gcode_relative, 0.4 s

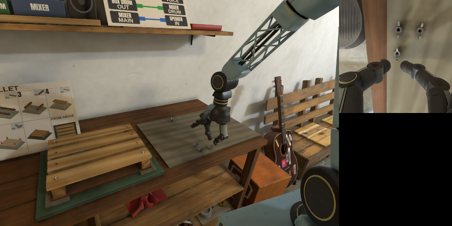R 541 17 68, 0 0 -100, 98 18 0, 17, tips 0 -21 176, 30 122 159, 0 19 178, -30 124 157. Base. Camera -59 470 546, 84 -32 -45, -33 -94 6

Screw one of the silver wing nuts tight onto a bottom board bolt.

G91 G1 X0.8 Y-4.0 Z-7.1 A0.0 B0.0 C0.0 S17.7
